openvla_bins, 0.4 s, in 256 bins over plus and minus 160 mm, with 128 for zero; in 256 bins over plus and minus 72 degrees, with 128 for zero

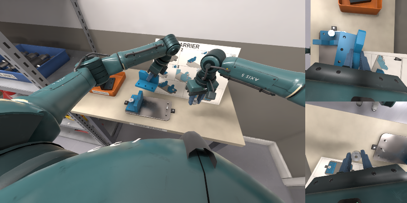R 197 0 522, 1 63 77, -98 14 -11, 29. L -16 -130 599, -41 43 80, 39 -71 58, 18. Base. Head 18 51. Camera 518, 0 -63 -78

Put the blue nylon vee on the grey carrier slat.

128 128 128 128 128 128 0 136 139 112 128 110 106 0 128 128 128 128 128
